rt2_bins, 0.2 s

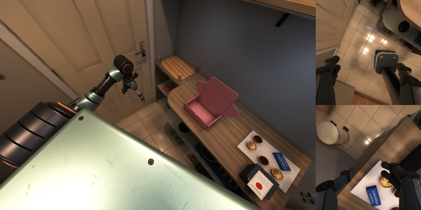R 366 -680 96, 0 0 -100, -26 96 0, 58, tips 0 -38 145, 12 37 146, -12 37 146. L 405 369 217, 0 0 -100, 0 -100 0, 126, tips 0 75 145, 12 -74 147, -12 -74 147. Base. Camera 114 31 765, 47 26 -85, 48 -88 0

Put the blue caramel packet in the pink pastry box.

0 128 128 128 128 128 128 137 128 128 128 128 128 128 128 128 128 128 128 128 128 128 128 0 128 128 128 128 128 128 128 128 128 132 117 147
